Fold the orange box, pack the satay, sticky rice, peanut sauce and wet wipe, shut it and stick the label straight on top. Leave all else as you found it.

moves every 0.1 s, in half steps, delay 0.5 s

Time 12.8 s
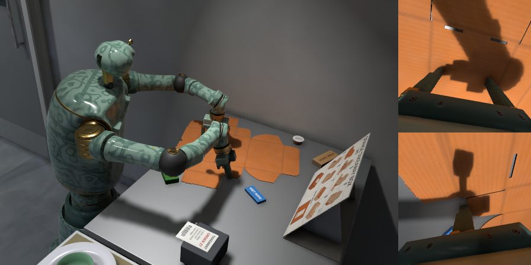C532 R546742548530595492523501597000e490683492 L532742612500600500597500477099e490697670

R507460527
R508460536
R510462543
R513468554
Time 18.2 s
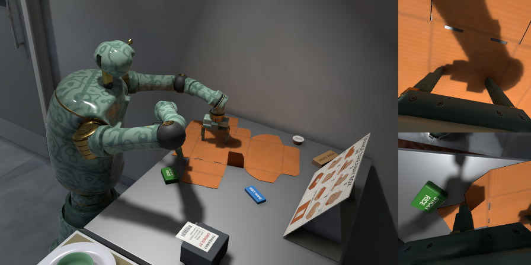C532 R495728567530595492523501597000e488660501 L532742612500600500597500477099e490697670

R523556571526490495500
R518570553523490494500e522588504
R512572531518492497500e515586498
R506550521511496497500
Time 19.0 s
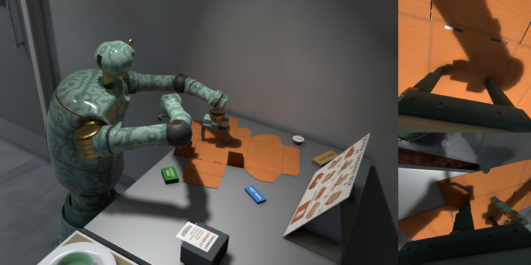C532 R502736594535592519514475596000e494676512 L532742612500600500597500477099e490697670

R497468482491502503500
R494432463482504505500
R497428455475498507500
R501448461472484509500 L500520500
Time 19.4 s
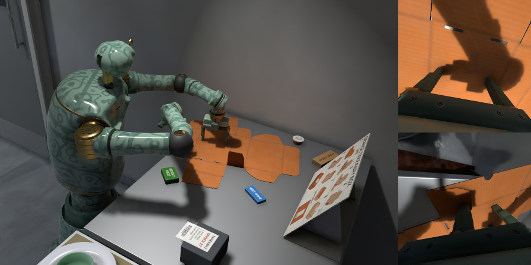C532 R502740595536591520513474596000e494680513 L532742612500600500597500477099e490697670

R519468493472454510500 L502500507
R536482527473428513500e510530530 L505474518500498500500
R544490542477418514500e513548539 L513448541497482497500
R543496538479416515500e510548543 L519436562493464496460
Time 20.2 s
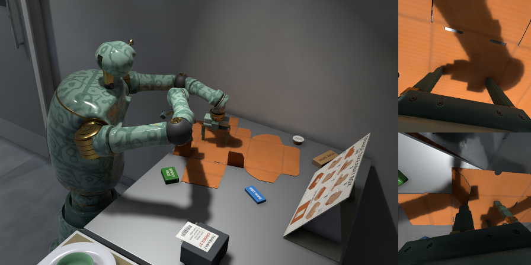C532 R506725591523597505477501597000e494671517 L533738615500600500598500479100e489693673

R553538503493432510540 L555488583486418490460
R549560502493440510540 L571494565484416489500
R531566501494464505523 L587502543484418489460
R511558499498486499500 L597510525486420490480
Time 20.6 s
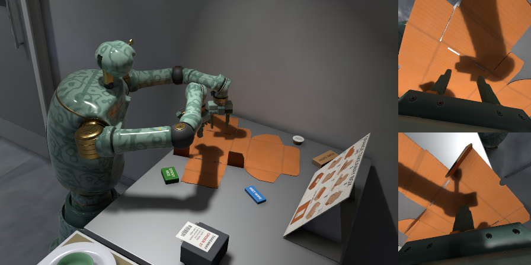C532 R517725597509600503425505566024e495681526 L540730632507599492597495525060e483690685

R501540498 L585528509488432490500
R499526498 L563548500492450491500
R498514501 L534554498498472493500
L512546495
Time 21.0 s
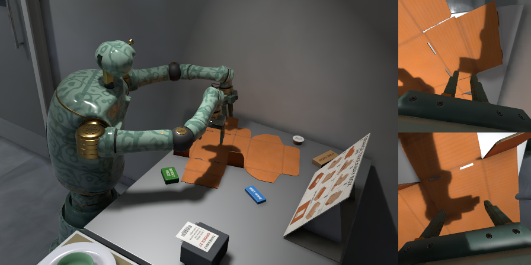C532 R528736598499600500403499523100e494691535 L557728650522597489558496581006e481690687

L499536496501500498500
L497526497
L498514499
L501504498
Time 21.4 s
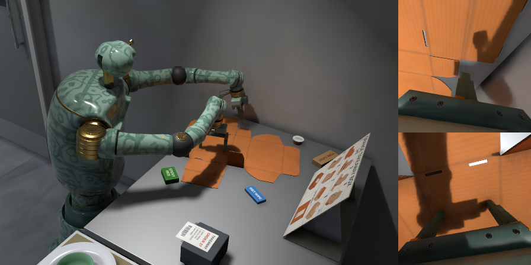C532 R528742597500600500402500522099e493695534 L570737651530595493522500597000e486693679

hold
hold
R499508502 L500500487500502500500
R499514502 L499498477
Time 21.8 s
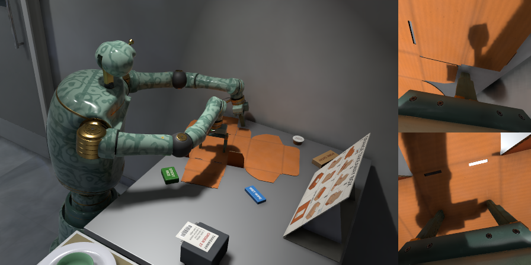C532 R528742597499600500402499522099e493695534 L570742651530595493522500598000e486696679

R499518502 L499496481
R500520500 L500496494
R500522500 L500490494
L500480492
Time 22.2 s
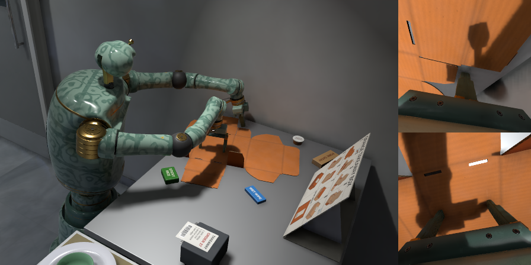C532 R528742597499600500402499522099e493695534 L570742649530595493523500597000e486696679

L499472489
L498468487
L497464480
L495462475
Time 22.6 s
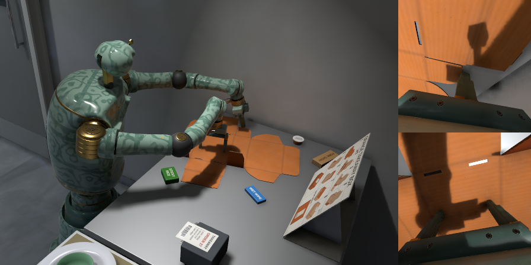C532 R528742597499600501402499522099e493695534 L570740648531595494522499597000e487695678

L493462467
L492464458
L489466445
L488476436498502501500
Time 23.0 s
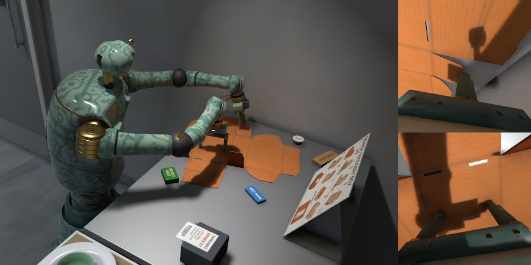C532 R528742597499600501402499522099e493695534 L570733646531595494522499597000e487692678

L485492425488504505500
L485510418479508506500
L485536418473510507500
L487558425473510507500
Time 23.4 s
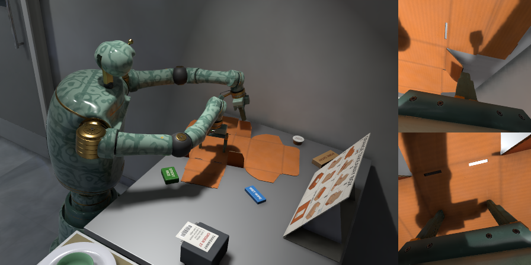C532 R528742597499600501402499522099e493695534 L567724637531595494523499597000e489688675

L493570448477508506500
R500522500 L496570472484506506500
L496548480489504503500
L497532489e498512501
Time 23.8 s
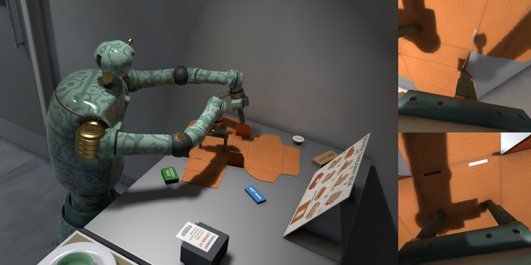C532 R528742598499600501402499522099e493695534 L563726620527594477528516595000e490689672

L501518496
hold
hold
L506464523511498499500
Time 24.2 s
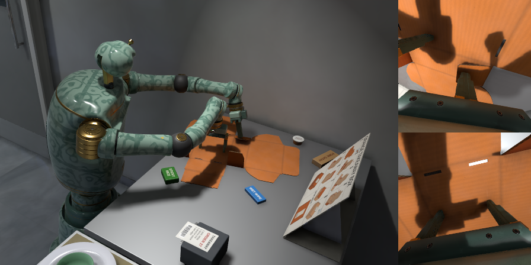C532 R528742597499600501402499522099e493695534 L562737614523591466530526592000e490698671

L511428549520494496500
L503426574525492495500
L490450591525492495500
L470472602522492496500
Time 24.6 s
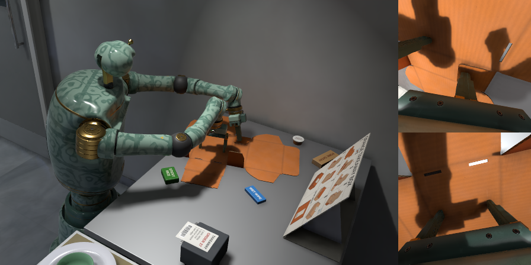C532 R528742597499600501402499522099e493695534 L562738614523592467530526592000e490698671

L448490604518494497500
L429508592511496499500
L415522577506498500500
L405534561
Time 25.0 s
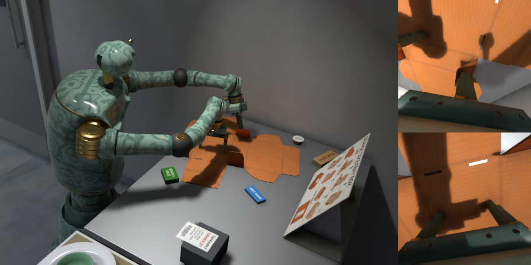C532 R528742597499600501402499522099e493695534 L561725630529595485526508596000e488689676

L401540554
L400542550
L400542548
L405540545
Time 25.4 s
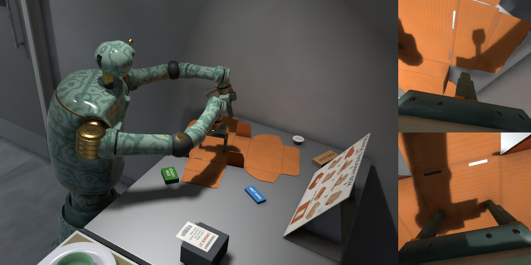C532 R528742597499600501402499522099e493695534 L548726647531595493523500597000e475689695

L417540540
L451538525
L483534509
L498522499
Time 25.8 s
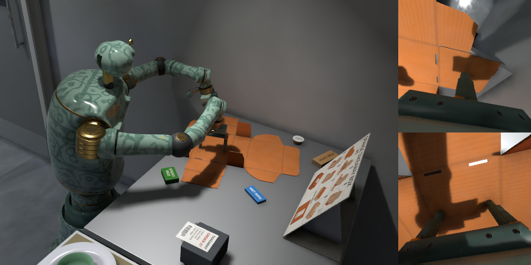C532 R528742597499600501402499522099e493695534 L524735659531595493523499597000e456691710

hold
hold
hold
hold
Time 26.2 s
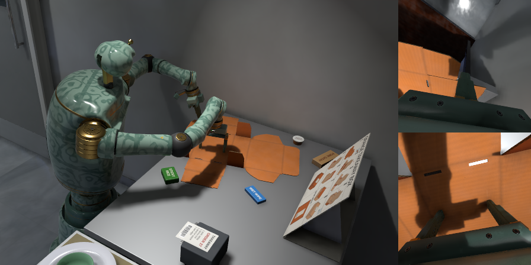C532 R528742597499600501402499522099e493695534 L515741664531595493523499597000e444692715

hold
L504504501
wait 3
L500500492
L500500485
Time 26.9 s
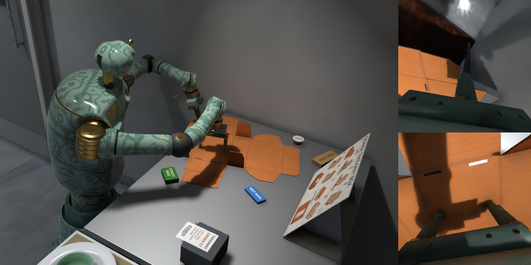C532 R528742597499600501402499522099e493695534 L515742664531595493523500597000e444692715

L500502487
L500500494
L500492492498500501500
L500482492
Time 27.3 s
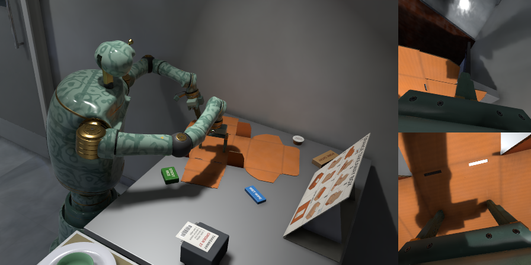C532 R528742598499600501402499522099e493695534 L515742663530595493523500597000e445692715

L500474487
L500468485
L499466481
L497464474
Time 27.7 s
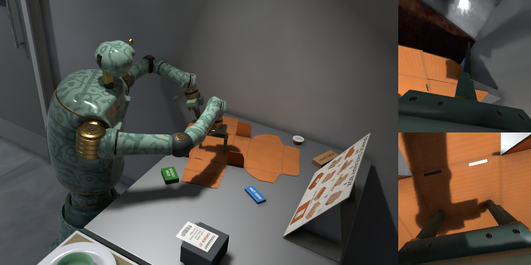C532 R528742597499600500402499522099e493695534 L515742662531595494523499597000e446692715

L496462465
L494464457
L492468443
L488476434496500501500
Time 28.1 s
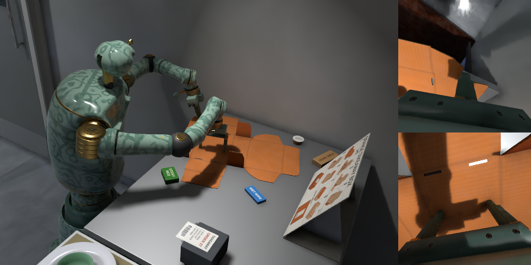C532 R528742597499600501402499522099e493695534 L515735661530595494523499597000e447690714

L487486425489504503500
L486500421480506504500
L485524423474508505500e515512490
L486544429471510506500
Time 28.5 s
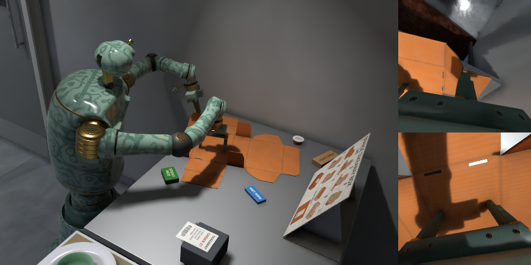C532 R528742597499600501402499522099e493695534 L512726651530595493523500597000e453688712

L489554447475508505500
L494556465480506504500
L497548480
L498534491496502501500
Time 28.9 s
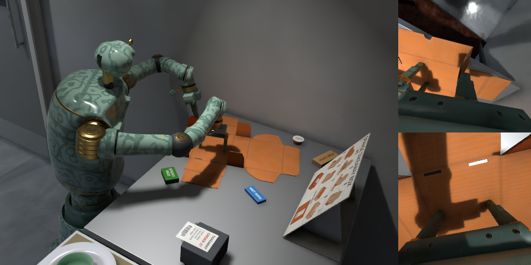C532 R528742597499600501402499522099e493695534 L509727636527594481526512596000e459689708

L499518496
hold
hold
L506466523511496499500
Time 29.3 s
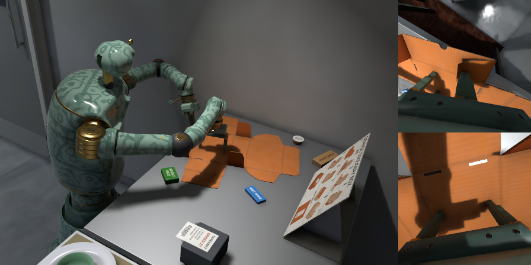C532 R528742597499600501402499522099e493695534 L507737627523592467530526592000e459695708

L511426547520492497500
L516406565526492495500
L517416568529494494540
R500518500 L512448545522510496540
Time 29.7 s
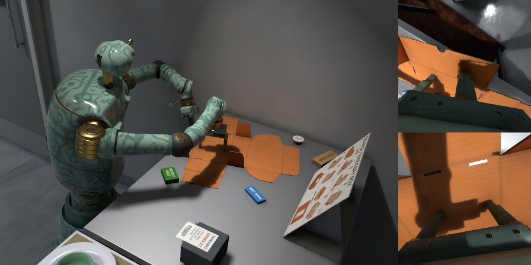C532 R528742597499600501402499522099e493695534 L507739627523591466531526592000e459696708

R500512500 L505480518514534502540
R500506500 L503496505515562506540
R499502502 L499498502519582506540
R499496502 L498500501521592506515
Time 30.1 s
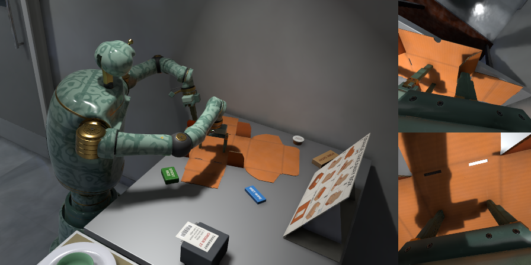C532 R528742597499600501402499522099e493695534 L510721640528595485527507596027e459686708

R499492502 L498502501521594508500
R500488500 L498502501521594508500
R502488507502500499500 L497506503521594508500
R510490543518500495500 L499516504521592508500
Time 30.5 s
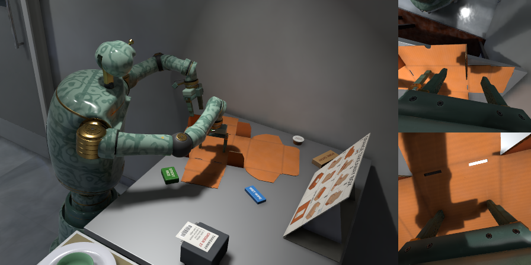C532 R528742598499600500402499522100e493695534 L510720641518597486569498572094e461685707

R515496575533502493500 L501530504519584508500
R512506558527502493500 L499542504512554503500
R504516522 L498550501
R501520504502500499500 L498554499500502500500
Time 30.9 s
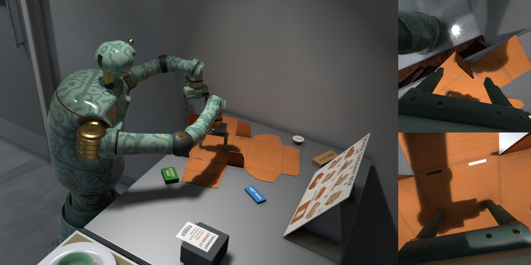C532 R529740599501600502402500522100e493694535 L510721642504600494600497509094e467686702

R500520500 L498552499
R500516500 L500534500e496530499
hold
hold
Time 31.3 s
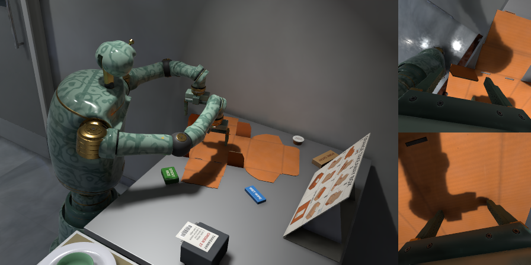C532 R531742609504598517403500523100e492698538 L510730642500600500597500477094e470691700

L500500500
hold
hold
hold
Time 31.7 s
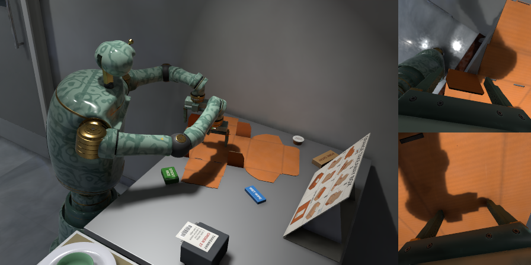C532 R531742609503598518403499523099e492698538 L510736642500600500597500477094e469697700

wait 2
R500520500 L502500501
R500524500 L504500499
R500528500 L509500498
R500532500 L511498499
L513488500
L515476498
L522466496
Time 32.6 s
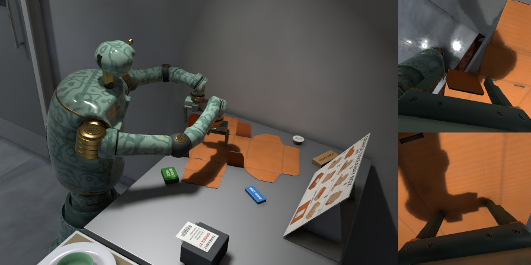C532 R531742609503598518403499523099e492698538 L510736642500600500597500477094e469697699

L528462496
R500534500 L540464493
L548468491
L555476491
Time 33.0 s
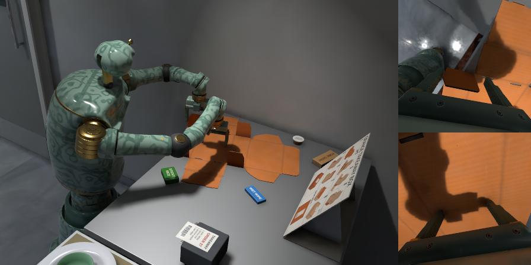C532 R531742609503598518403499523099e492698538 L512733641500600500597500477094e471695698

L559484490
L560494489
L562502487
L560510489
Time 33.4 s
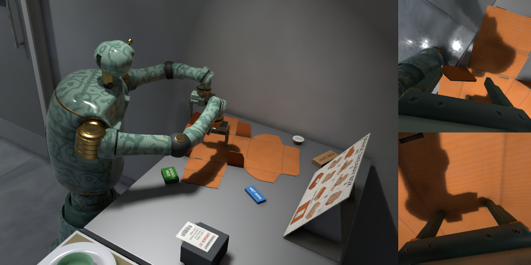C532 R531742609503598518403499523099e492698538 L518725640499600500597501477096e476690694

L555516489
L542522494
L528526498
L515522500
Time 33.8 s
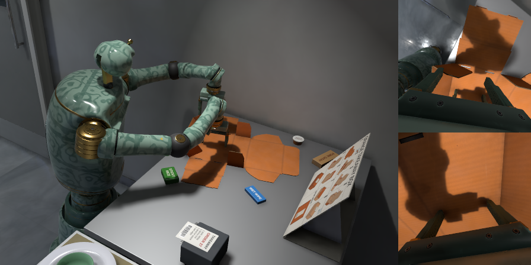C532 R531742609503598518403499523099e492698538 L530722638498600500597502477095e482688686

hold
L504518501501500496500
hold
hold
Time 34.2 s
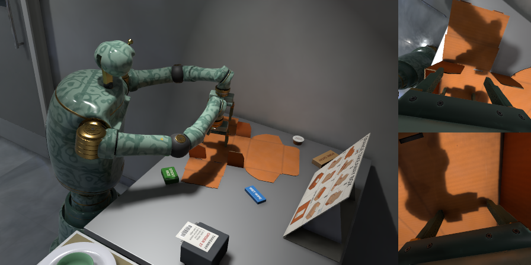C532 R531742609503598518403499523099e492698538 L538723636498600500597501477093e486689680

R500496500
R500460500
R502422501
R500408500 L495514503
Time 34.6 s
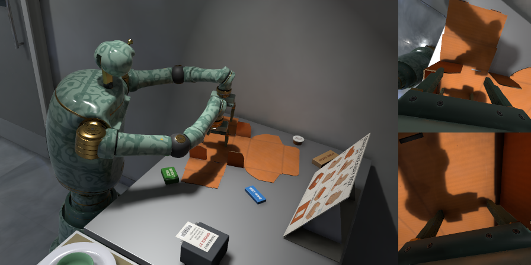C532 R531742609503598518403499523099e492698538 L539724635499600500597501477093e486689679

R500410500
R494418500500500500470
R463448499497500503500
R430482496494500507500
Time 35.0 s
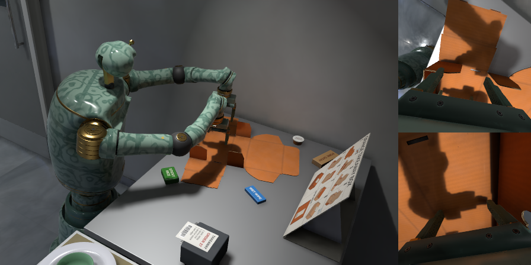C532 R531731609504598517403500523100e493693538 L539724635499600500597501477093e487689679

R414500493492500506500
R419508493492500506500
R447534495494500507500
R482562499
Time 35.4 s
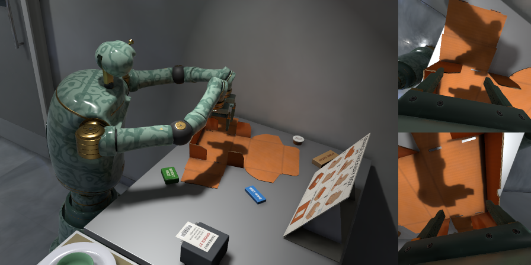C532 R526717609503599516403499523070e493683538 L539724635499600500597501477093e486689679

R509586498
R520594496e497574497
R516578496e496564499
R509554498
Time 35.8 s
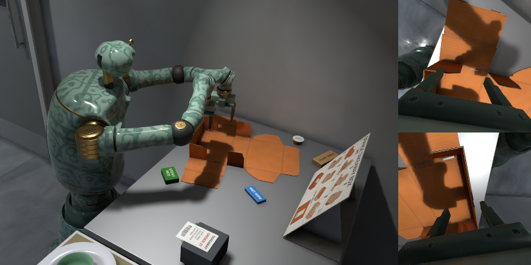C532 R512722607500599511403497523070e494682533 L539724636499600500597501477093e486689680

R504538499
R500528500
R498516501
hold
